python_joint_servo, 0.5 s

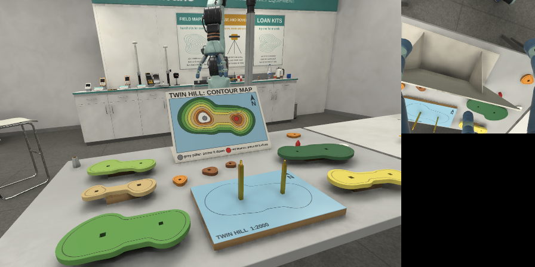R joints 12 -2 124 1 55 -103, 340 -71 1124, 0 0 -100, 0 100 0, 142, tips 0 -82 147, 71 41 147, -71 41 147. Torso joints 324. Base. Camera 1336 -197 1128, -96 4 -28, 6 100 -5
arm.servo_j([0.214, -0.042, 2.166, 0.018, 0.957, -1.794])
arm.gripper.move(0.142)
arm.move_thumb(0.000, -0.082, 0.147)
arm.move_index(0.071, 0.041, 0.147)
arm.move_middle(-0.071, 0.041, 0.147)
torso.move(0.324)
base.move(0.000, 0.000, 0.000)

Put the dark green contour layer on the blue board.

arm.servo_j([0.143, -0.035, 2.144, 0.012, 0.964, -1.730])
torso.move(0.322)
base.move(-0.001, 0.000, 0.000)
